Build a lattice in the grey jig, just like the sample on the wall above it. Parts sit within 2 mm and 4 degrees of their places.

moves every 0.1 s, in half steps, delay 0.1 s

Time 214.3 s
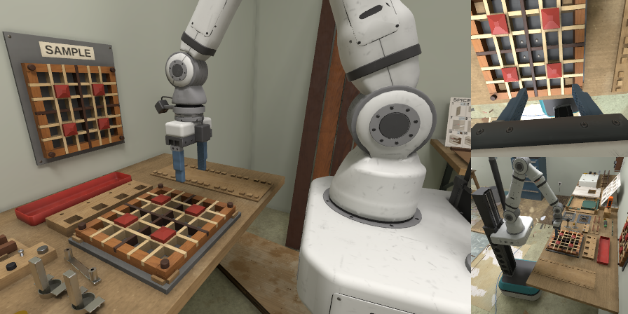C519 R476554384500600500547500588082e534424364

R494392461
R496402465
R497414468
R499432476
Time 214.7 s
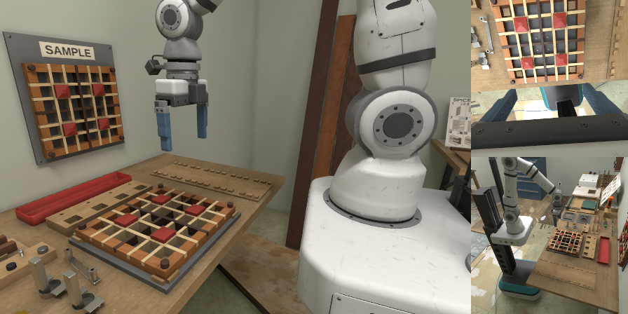C519 R475534377500600500547500588110e548420358

R498450482
R497472490
R498490496
hold
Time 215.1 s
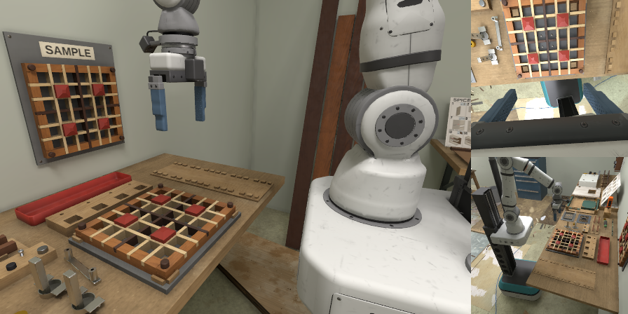C519 R474527374500600500547500588110e552420357

hold
hold
hold
hold
